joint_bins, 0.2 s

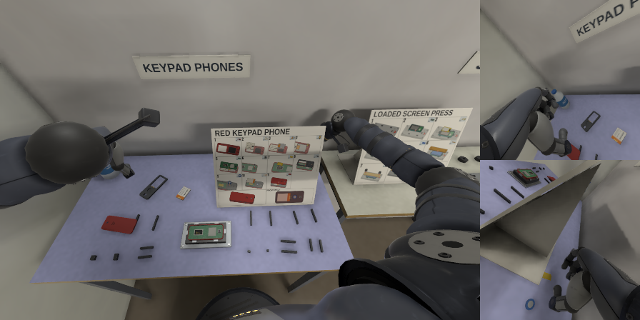R joints 37 61 -40 73 104 -69 -76, 525 -413 34, 5 -1 -100, 36 93 1, 21, tips 17 23 106, 16 74 108, 6 43 74, -10 40 66, -22 39 60. L joints 85 39 -74 134 44 -115 102, 479 140 284, 25 0 -97, -89 -39 -23, 28, tips 16 -17 107, 16 -77 108, 6 -44 74, -10 -40 66, -22 -39 59. Torso joints 698. Base. Head -19 49. Camera 124 -26 608, 62 -21 -75, -32 -95 0

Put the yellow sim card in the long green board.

130 126 127 125 128 123 126 25 129 131 128 129 125 128 128 128 128 128 128 128 128 128 128 128 128 128 128 128 128 128 74 128 128 128 128 128 128 128 128 128 128 128 128 128 128 128 128 128 128 128 128 128
